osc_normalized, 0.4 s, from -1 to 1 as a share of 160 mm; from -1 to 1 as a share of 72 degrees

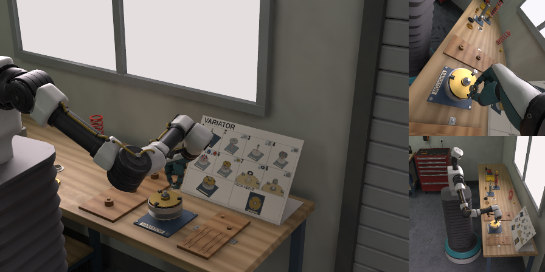R 379 -406 149, 0 0 -100, 34 94 0, 6, tips 16 33 124, 15 64 126, 7 45 63, -10 42 56, -22 41 51. Base. Camera -1043 -1230 1028, 82 41 -40, 45 -89 0

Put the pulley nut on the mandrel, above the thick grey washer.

[-0.023, 0.177, -0.059, 0.000, -0.002, 0.122, 1.00, 0.000, 0.000, 0.000, 0.000, 0.000, 0.000, 0.000, 0.000, 0.000, 0.000, 0.000, 0.000, 0.000, 0.000, 0.000, 0.000, 0.000, 0.000]
